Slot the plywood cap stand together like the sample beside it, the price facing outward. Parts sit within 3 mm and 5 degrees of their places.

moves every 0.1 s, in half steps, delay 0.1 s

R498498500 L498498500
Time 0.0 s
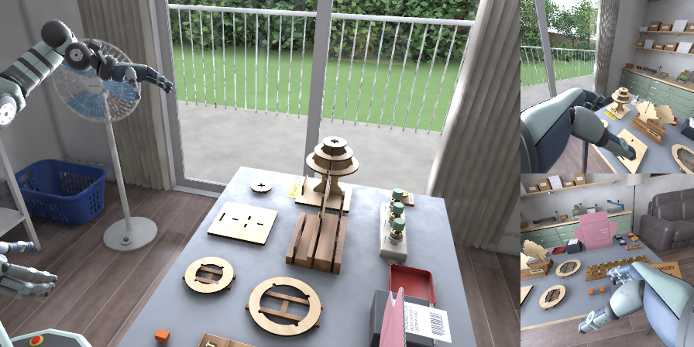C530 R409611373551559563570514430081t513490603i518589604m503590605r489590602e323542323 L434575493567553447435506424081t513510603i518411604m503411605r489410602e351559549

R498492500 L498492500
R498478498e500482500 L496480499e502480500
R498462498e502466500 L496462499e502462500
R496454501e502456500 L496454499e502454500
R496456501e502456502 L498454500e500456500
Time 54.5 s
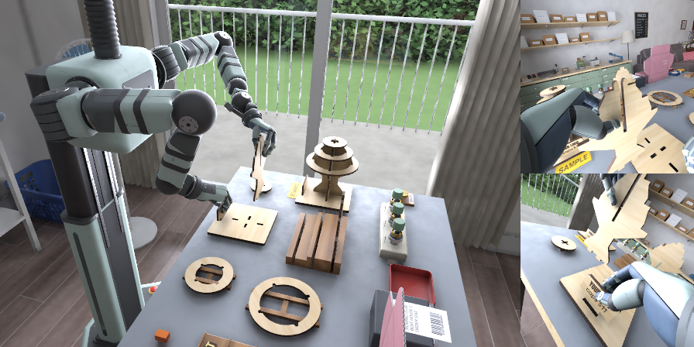C530 R476658482518592534598479503000t514533604i516548605m504544605r490539602e469567434 L506626506492571430408522533001t514469604i519454606m504456604r490459602e465570609

R491506496
R493506497
R496506499
R495506497
R495508497
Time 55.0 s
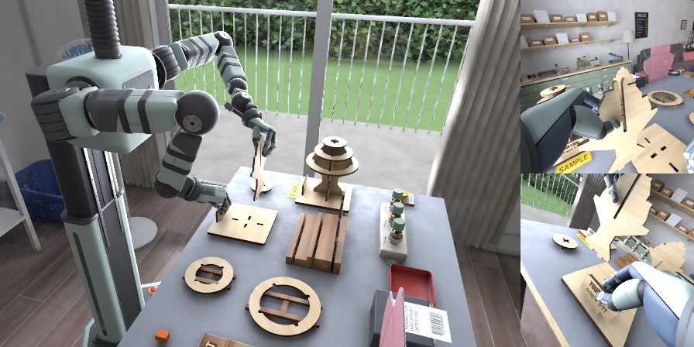C530 R476660482518592535598479503000t514533604i516548605m504544605r490539602e470569438 L507626506492571430408522533001t514469604i519454606m504456604r490459602e465570609

R496510499
R496510499
R495512497
R495514497
R495512497
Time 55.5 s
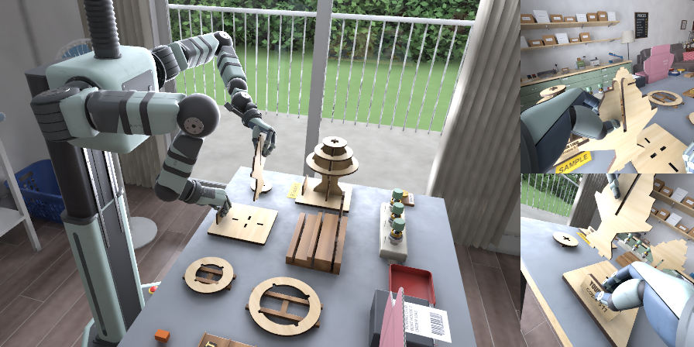C530 R476662482519592535598479503000t514534604i516548605m504544605r490539602e470571439 L506626506492571430408522533001t514469604i519454606m504456604r490459602e465570609

R496498499
hold
hold
hold
hold
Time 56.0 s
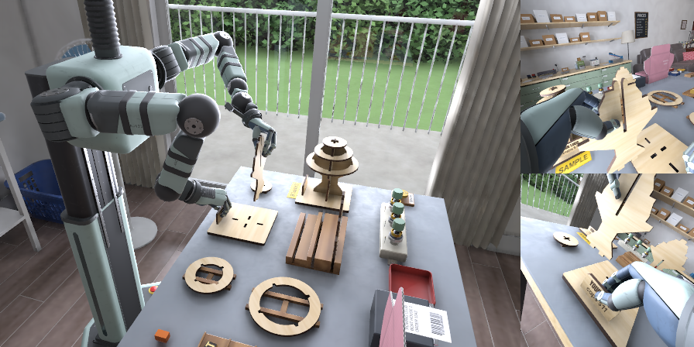C530 R476662482518592535598479503000t514534604i516548606m504544605r490539602e470570438 L507626506492571430408522533001t514469604i519454606m504456604r490459602e465570609

hold
R495500497t500509497i500494498m500497499r500499500
R495502497t501500500i500499500m500499500r500499500
Rt500499500i500501500m500501500r500501500
hold
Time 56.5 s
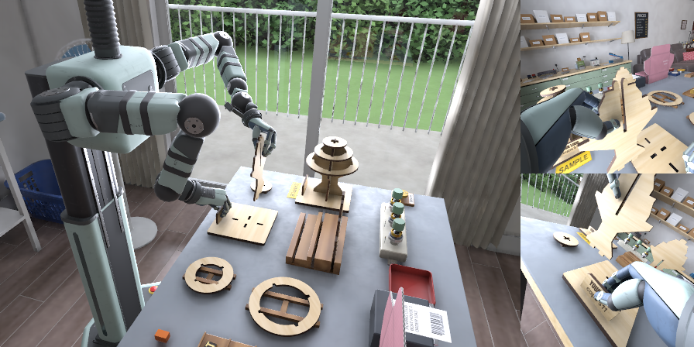C530 R476662482518592535598479503003t515532604i515550606m504545606r489540602e470571439 L506626506492571430408522533001t514469604i519454606m504456604r490459602e465570609

Rt499499500i500501500m500501500r500502500
R495496497i500501500m500501500r500502500
R495472497t499495500i500505500m500506500r500506500
R496444493500500498500t498490499i501508499m500511500r500511500e492446453
R503432473497500495500t498488500i501510499m500512499r500519501e488436464
R510434449494502493500t499488501i501510500m500512500r500514500e485444478
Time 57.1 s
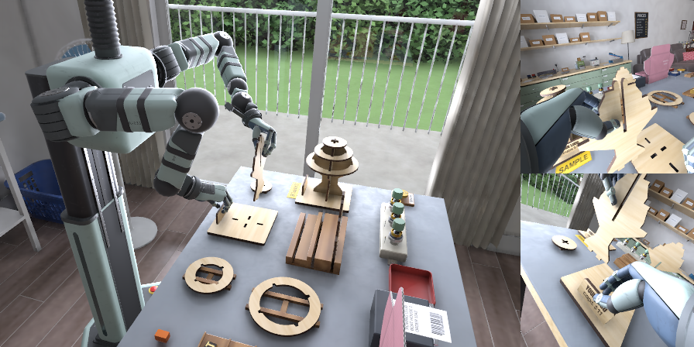C530 R476654481519592534598479503016t514526604i516556605m504553606r489548602e469562434 L507626506492571430408522533001t514469604i519454606m504456604r490459602e465571609

R518444427494504489500t499493501i501506501e484480434
R523454412491504486500i501502500r500506499e466502372
R523460403491504484500r500504500e438504345
R521462404490504480500t500499500e429502361
R519470412485504477500e415530373
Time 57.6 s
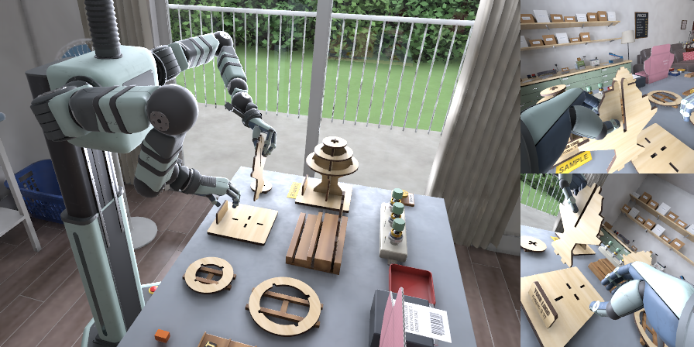C530 R483640460531592526595467502033t513517605i517562605m504563606r489563602e456559404 L507626506492571430408522533001t514469604i519454606m504456604r490459602e465570609

R520476418482506473500e401554377 L496498499
R525478423480508471500e402562402 L491498484
R532478428478510474500e417548433 L485500464
R548472447483510485500e458482474 L483500457
R563464471491510498500e501406516 L484500460
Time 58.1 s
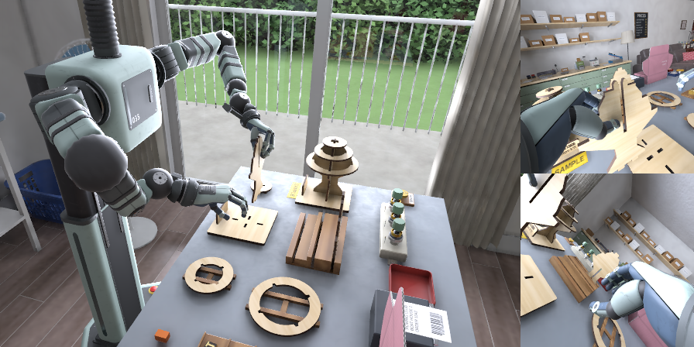C530 R491634438552585507585448504034t513516605i517562605m504563606r489563602e435567382 L504626501492571430408522533001t514469604i519454606m504456604r490459602e472569604

R563458489495508505500e520364547 L488498470
R553462499498508509500e521364565 L489498478
R541470502500508510500e516388570 L488498482
R539472500500508510500e514414567 L486498480
R551464500501508514500e516422576 L486498470
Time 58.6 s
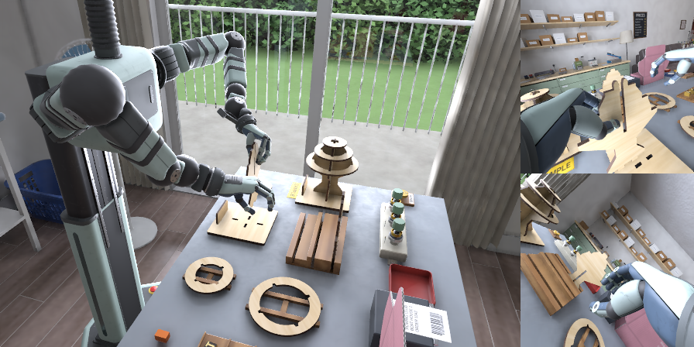C530 R507624437548588502588452500034t513516605i517562605m504563606r489563602e440537397 L502626493492571430408522533001t514469604i519454606m504456604r490459602e478568598

R573452499502512520500e520428590 L484500460
R588446502502514522500e520446588 L486506460
R593448507501516524500e523472573 L487514468
R596456511501516526500e536494566 L489522478
R597470513504516528500 L493524487
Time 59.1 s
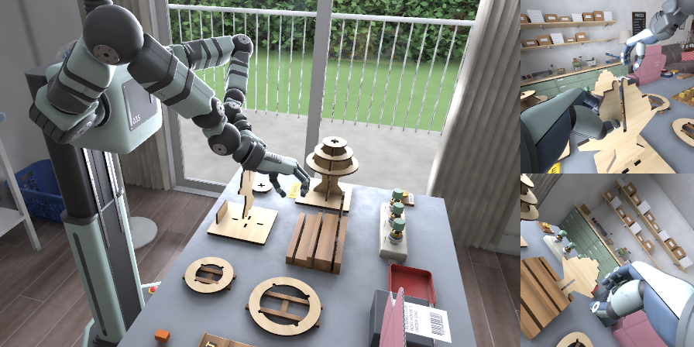C530 R528612438531595499594469490034t513516605i517562605m504563606r489563602e446525418 L498629484492571430408522533001t514469604i519454606m504456604r490459602e486571589

R597488517504516530500 L497520495
R591506518502516530500
R577512519503514526500
R560510514502512520500 L496498501
R534506507500508512500
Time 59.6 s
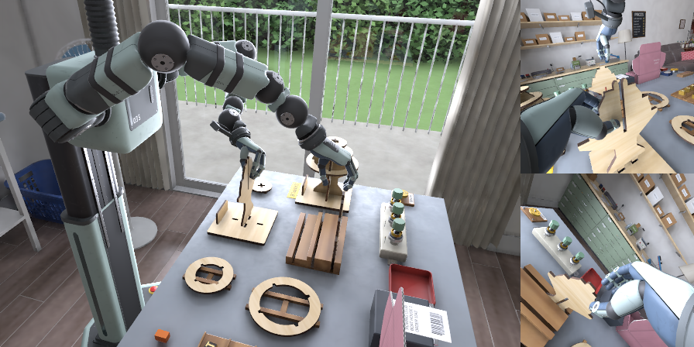C530 R552612442505600500597495476034t513516605i517562605m504563606r489563602e462539436 L498632483492571430408522533001t514469604i519454606m504456604r490459602e487573587

R513500503
hold
R495496495
hold
hold
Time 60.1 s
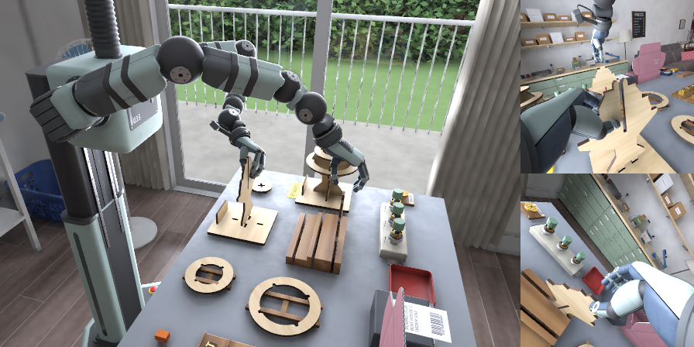C530 R555612443501600499596499473034t513516605i517562605m504563606r489563602e463542439 L498632483492571430408523533001t514469604i519454606m504456604r490459602e487573587

hold
L498504498
L497508496500500498500
L497506496
hold
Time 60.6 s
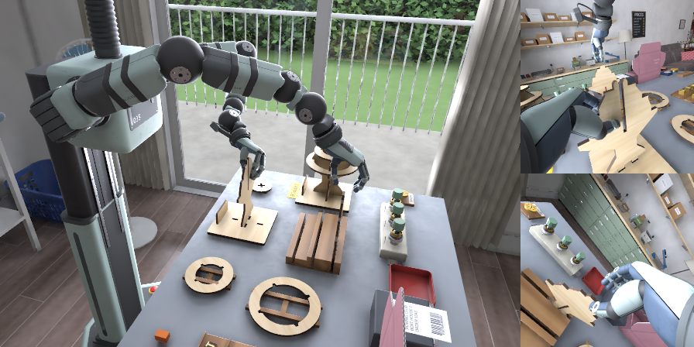C530 R555612443501600499596499473034t513516605i517562605m504563606r489563602e463542439 L498633483492571430408523533001t514469604i519454606m504456604r490459602e487574587

hold
hold
L498500498
L496502499
hold
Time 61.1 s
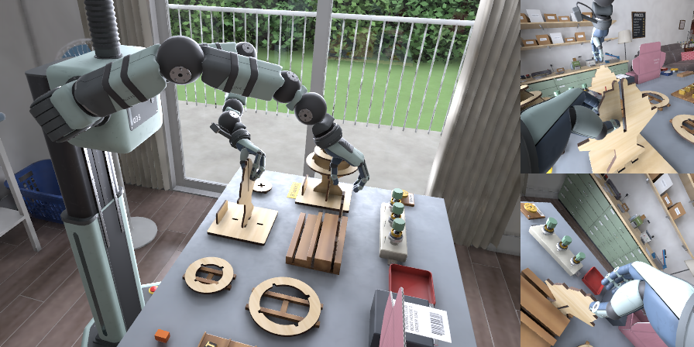C530 R555612443501600499596499473034t513516605i517562605m504563606r489563602e463542439 L498634483492571430409523533001t514469604i519454606m504456604r490459602e487575587

L496504499
L496506499
L498506498
L498506498
L498508498
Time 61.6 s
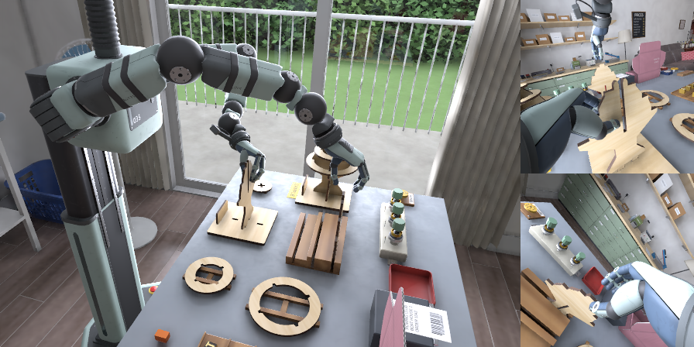C530 R555612443501600499596499473034t513516605i517562605m504563606r489563602e463542439 L498635483492571430409523533001t514469604i519454606m504456604r490459602e487576586

L496510499
L496512499
L496512499
L498512498
L498512498
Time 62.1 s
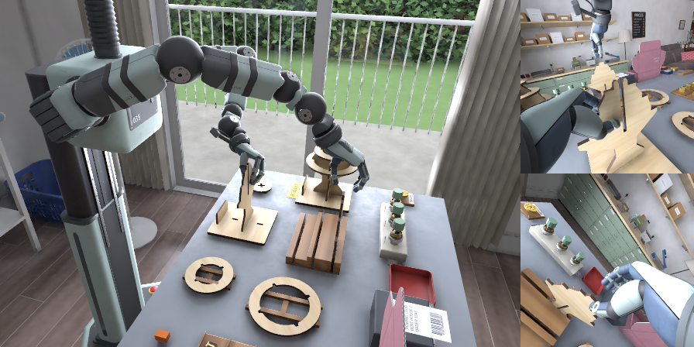C530 R555612443501600499596499473034t513516605i517562605m504563606r489563602e463542439 L498637482493570429409524533001t514468604i519454607m504456604r490459602e488578586

hold
hold
hold
R500518498502500502500t500505499i500497500m500496499r500496500
R502534498504500501500t500506500i500496501m500494500r500495500
R499540496i500496500r500495500
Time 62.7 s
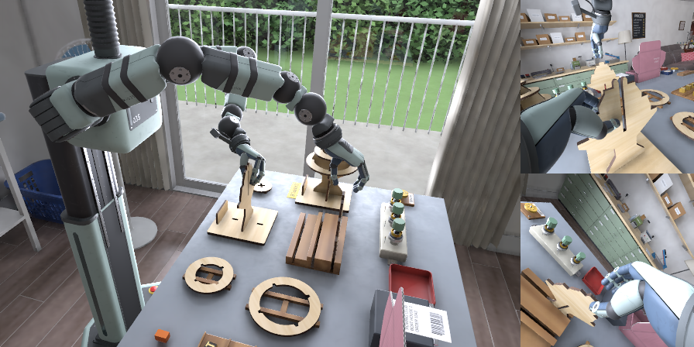C530 R555615443500600500596500473030t513518604i517561605m504561605r489561602e464545439 L498637482493570429409524533000t514468603i519454607m504456604r490459602e488578586

R499536496t500504500i500495500m500495500r500495500
R498534498t500505500i500494500m500494500r500495500
R496530501m500494500r500495500
R496518499t500504500i500494500m500495500r500494500
Rt500505500i500494500m499494500r500494500
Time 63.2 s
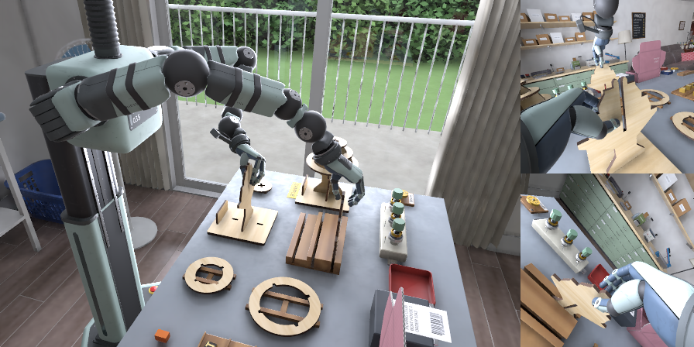C530 R555624443500600501596500473015t513525605i517554606m504552606r489553602e466549438 L498637482493570429409524533000t514468603i519454607m504456604r490459602e488578586

Rt500505500i500494500m499494500r500494500
Rt500505500i500494500m500494500r500494500
R498500498t500505500i500493500m500494500r500494500
Rt500502499i500496499m500499499r500494500
Rt501510496i500495497m500497498r500495500
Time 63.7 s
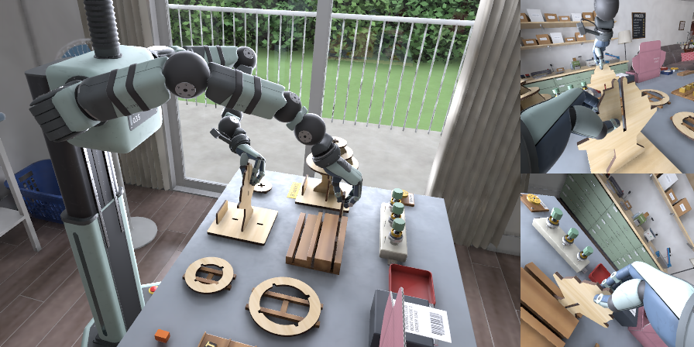C530 R555624443500600501596500473003t513529605i517545606m503545606r489545603e466549438 L498637482493570429409524533000t514468603i519454607m504456604r490459602e488578586

Rt502519492i500492496m501496497r501497498
Rt503524489i499490495m501494497r501495498
hold
Rt502522490i499489495r501495498
Rr501494497
hold
hold
R497498496
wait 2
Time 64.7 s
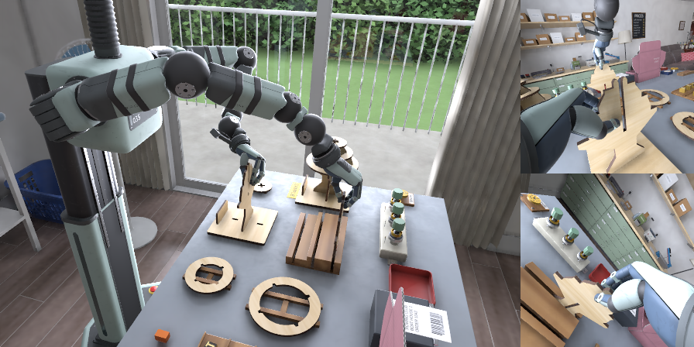C530 R555624443500600501596500473001t513531604i518544605m504545605r489544603e466549438 L498637482493570429409524533000t514468603i519454607m504456604r490459602e488578586

hold
Rt503522490
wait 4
Rt502522490
hold
hold
hold
R497472496
R497442496
R494424499500498500500
R488420502500494500500
R475424509500482500500
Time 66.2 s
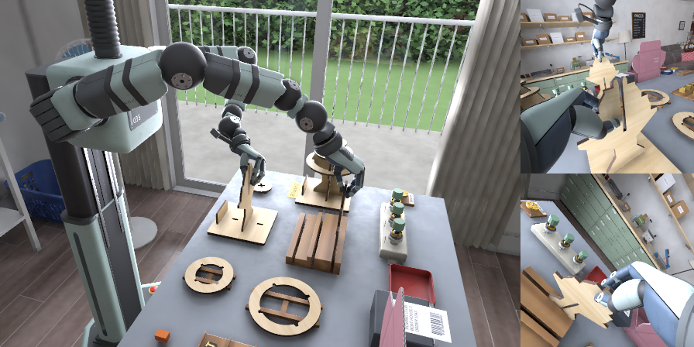C530 R555612443500600501597500475000t514532604i518545605m504544605r489542602e463541438 L498637482493570429409524533000t514468603i519454607m504456604r490459602e488578586

R465434517502470500500i499491496
R457448521502466500500r501497499
R457456521500464500500t500521490
R457460521500464500500t499520491r500498499
R457460521502464500500t498520491i499489496
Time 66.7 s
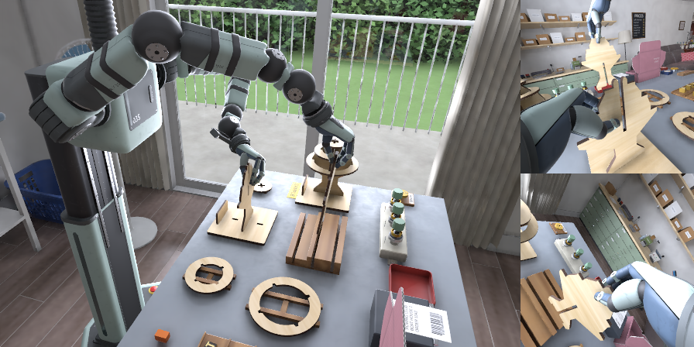C530 R546597448501600501600499503000t515533603i518547606m504544605r490541602e453527430 L498637482493570429409524533000t514468603i519454607m504456604r490459602e488578586

R455460521502464500500t497520491i499491497
R457460521502464500500
R457460521502464500500
R457460521502464500500
R458460523500464500500
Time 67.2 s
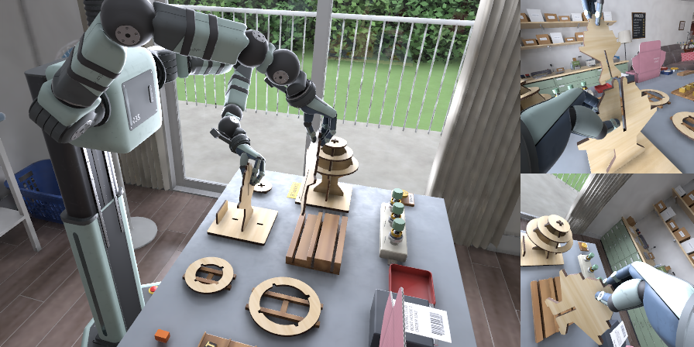C530 R534587455501600503593498536000t514534603i517548606m504545605r489541602e443520424 L498637482493570429409524533000t514468603i519454607m504456604r490459602e488578586

R458460523500464500500
R457460521502464500500
R457460521502464500500
R457462521502464500500
R456466523500464500500
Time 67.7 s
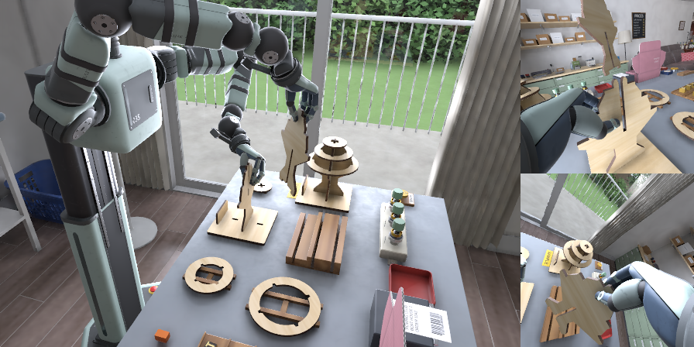C530 R523576461501600503576497565000t514534603i517548606m504545605r489541602e437516420 L498637482493570429409524533000t514468603i519454607m504456604r490459602e488578586

R456470523500464500500
R454474526502464500500
R452480526502464500500
R452486524500464500500
R452492524500464500500
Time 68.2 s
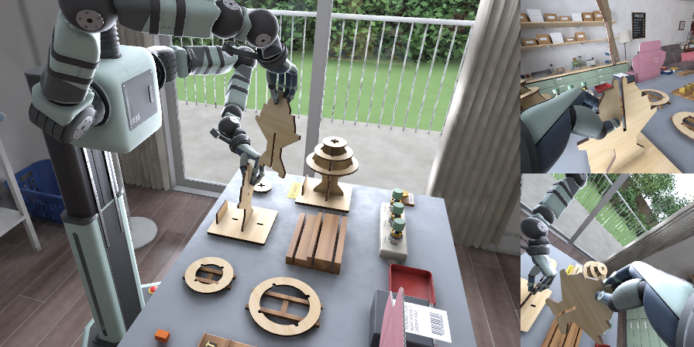C530 R511569468501600504550496587000t514534603i517548606m504545605r489541602e433514418 L498637482493570429409524533000t514468603i519454607m504456604r490459602e488578586

R449496529502464500500
R447502529502464500500
R448504527500466500500
R459506521500472500500
R469504517502480500500
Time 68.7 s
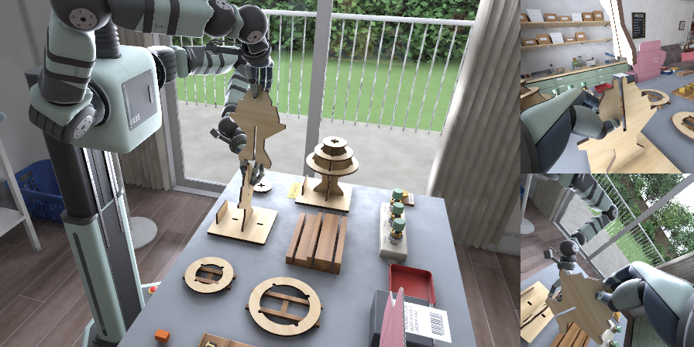C530 R498569476500600504520496598000t514534603i517548606m504545605r489541602e431514417 L498637482493570429409524533000t514468603i519454607m504456604r490459602e488578586

R481502508502488500500
R492500502500496500500
hold
hold
hold
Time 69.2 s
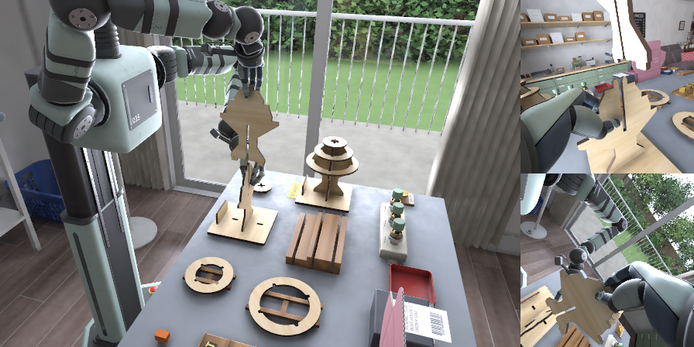C530 R495570478500600505513496599000t514534603i517548606m504545605r489541602e431514417 L498637482493570429409524533000t514468603i519454607m504456604r490459602e488578586

hold
R497504496504494499500
R495508495510488500500
R494512493514484499500
R494512493514484499500
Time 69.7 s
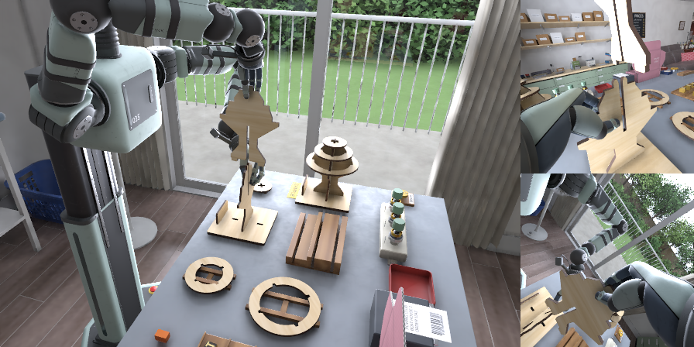C530 R495571477500600509507491599000t514534603i517548606m504545605r489541602e433516414 L498637482493570429409524533000t514468603i519454607m504456604r490459602e488578585

R495512495512486498500
R495508497508488498500
R496504499504494499500
R498500498502498500500
hold
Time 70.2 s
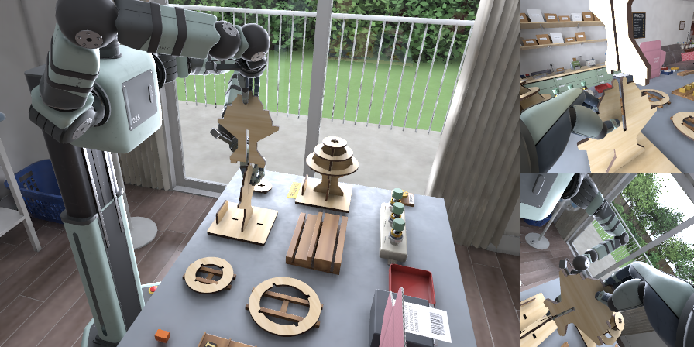C530 R494574477500599517497483599000t514534603i517549606m504545605r489541602e435519411 L498637482493570429409524533000t514468603i519454607m504456604r490459602e488578586

R498498498
hold
R496504501502500500500
R496508503502500498500
R496510501
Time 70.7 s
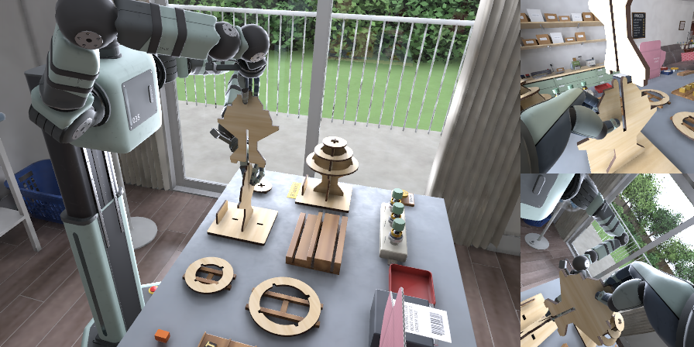C530 R494574477500598518497482598000t514534603i517549606m504545605r489541602e435520411 L498637482493570429409524533000t514468603i519454607m504456604r490459602e488578586

R496510501
R498510498
R498510498
R498510498
R498508498
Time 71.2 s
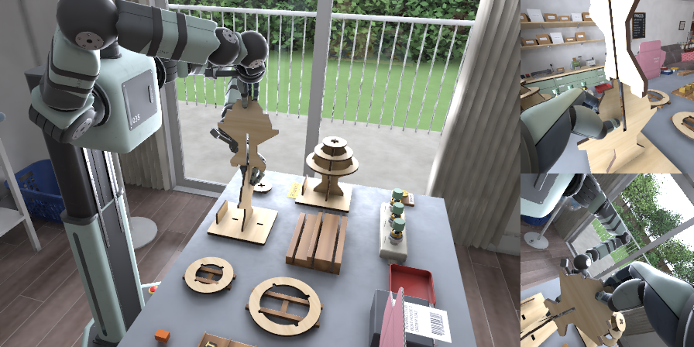C530 R494577477501598518497482598000t514534603i517549606m504545605r489541602e435520411 L498637482493570429409524533000t514468603i519454607m504456604r490459602e488578586

R498504498
R498504498
hold
hold
R500522498
R498540498
